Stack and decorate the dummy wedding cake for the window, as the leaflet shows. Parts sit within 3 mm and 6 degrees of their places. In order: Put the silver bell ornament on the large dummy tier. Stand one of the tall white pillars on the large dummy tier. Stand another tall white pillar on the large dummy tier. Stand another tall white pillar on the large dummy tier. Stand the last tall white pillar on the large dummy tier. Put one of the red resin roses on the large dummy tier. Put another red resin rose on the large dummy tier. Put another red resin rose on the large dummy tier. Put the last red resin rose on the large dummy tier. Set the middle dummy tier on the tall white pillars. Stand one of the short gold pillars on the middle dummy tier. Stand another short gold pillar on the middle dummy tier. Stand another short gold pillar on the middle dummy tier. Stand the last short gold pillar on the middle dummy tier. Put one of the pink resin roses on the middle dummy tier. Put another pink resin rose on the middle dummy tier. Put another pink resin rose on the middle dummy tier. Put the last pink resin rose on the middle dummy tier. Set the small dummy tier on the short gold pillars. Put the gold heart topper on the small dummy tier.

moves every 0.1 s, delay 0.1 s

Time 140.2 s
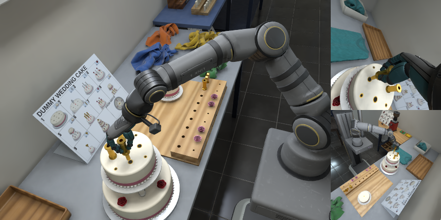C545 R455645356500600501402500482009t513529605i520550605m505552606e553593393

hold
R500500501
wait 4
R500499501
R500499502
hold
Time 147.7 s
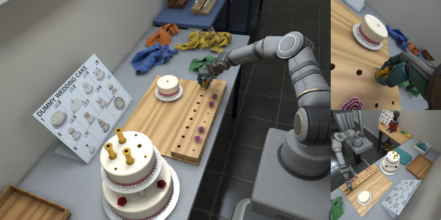C545 R526708493499600501439499579024t513522604i520558605m505559605e589621423

hold
hold
hold
hold
Rt500504500i500496500m500496500
hold
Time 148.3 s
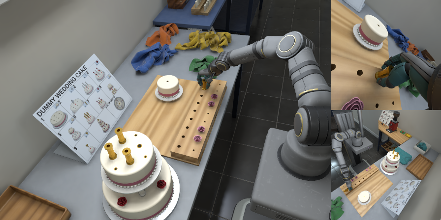C545 R526708492499600501439499579025t513520604i520558605m505558605e589621423

Ri500496500m500496500
Rt500504500i500496500m500496500
Ri500496500m500496500
Rt500503500i500495500m500496500
Rt500501500i500495500m500498500
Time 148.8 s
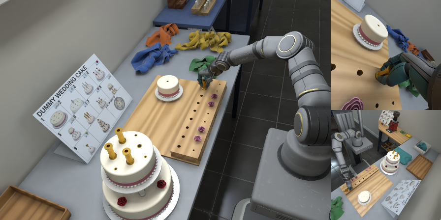C545 R526708492499600501439499579014t513525604i520551605m505552605e589621423

Rt500499500i500495500m500501500
Rt500502500i500499500m500499500
Rt501508498i499498499m500496499
Rt501512497i499497498m500495498
Rt501508498i499497499
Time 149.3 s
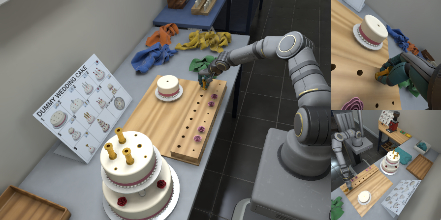C545 R526708492499600501439499579012t513526604i520549605m505551605e589621423

R500491500t501509497
R500476500
R498461496500499500500i499496498
R495450488500497500500t500508498i499495498m499495498
R489449476500494500500
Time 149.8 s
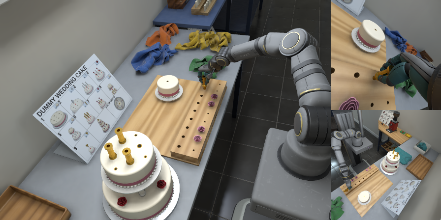C545 R526701492499600501438499579011t513527604i520549605m506551605e591618422

R481455461500490500500t500509498
R475463449500487499500t500511497m500494498e503465482
R472468442500486499500t501512496i499495498e501467481
R470470439499485499500e500470481
R470471439499485500500t501512496i499494498m500493497e500474482
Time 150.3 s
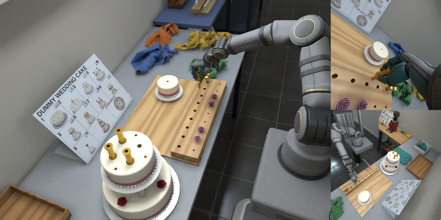C545 R516683473500600501426499567010t513527604i520549605m505551605e593602414

R470471439499484500500
R470471439500484500500
R470471438500484500500
R470471438500484500500
R471471439499485500500
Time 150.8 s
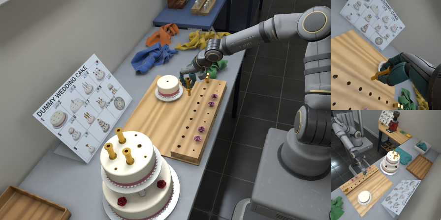C545 R504673451500600501414499552010t513527604i520549605m505551605e593595409

R470472439499484500500
R470472439499484500500e495496496
R470471439500484500500e492497497
R471471439500485500500
R471470439500485500500
